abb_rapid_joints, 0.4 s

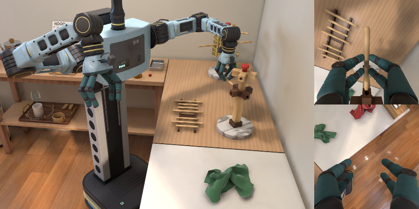R joints 144 72 -109 106 -84 103 -61, 453 -371 431, 37 -13 -92, 1 -99 14, 66, tips 19 -41 131, 19 41 131, -19 41 131, -19 -41 131. L joints 100 87 -94 116 -87 96 93, 390 389 221, -1 0 -100, 43 90 0, 7, tips 19 12 131, 19 -12 131, -19 -12 131, -19 12 131. Torso joints 676. Base. Camera 1120 -798 897, -61 59 -53, 70 72 0
T_ROB_R: MoveAbsJ [143.7,71.8,-108.6,106.4,-83.6,102.6,-60.5], vmax, fine, tool0;
T_ROB_R: g_MoveTo 65.8;
T_ROB_R: Set_thumb [18.6,-41.0,131.4];
T_ROB_R: Set_index [18.6,40.9,131.0];
T_ROB_R: Set_middle [-18.6,41.1,131.0];
T_ROB_R: Set_ring [-18.6,-40.7,130.8];
T_ROB_L: MoveAbsJ [100.4,87.4,-93.8,115.9,-86.7,95.9,93.2], vmax, fine, tool0;
T_ROB_L: g_MoveTo 7.4;
T_ROB_L: Set_thumb [18.8,11.7,130.8];
T_ROB_L: Set_index [18.6,-11.9,130.9];
T_ROB_L: Set_middle [-18.6,-12.0,130.9];
T_ROB_L: Set_ring [-18.6,11.7,131.0];
Set_torso [676.1];
Set_base [0.0,0.0,0.0];

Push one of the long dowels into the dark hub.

T_ROB_R: g_MoveTo 66.0;
T_ROB_R: Set_index [18.6,41.7,131.0];
T_ROB_R: Set_middle [-18.6,41.3,131.1];
T_ROB_R: Set_ring [-18.6,-41.0,130.8];
T_ROB_L: MoveAbsJ [100.3,86.5,-93.8,114.9,-86.6,95.5,93.3], vmax, fine, tool0;
T_ROB_L: g_MoveTo 0.0;
T_ROB_L: Set_thumb [18.8,6.6,129.0];
T_ROB_L: Set_index [18.6,-4.0,127.8];
T_ROB_L: Set_middle [-18.6,-3.8,128.0];
T_ROB_L: Set_ring [-18.6,4.1,127.9];
Set_base [0.1,-0.1,0.0];
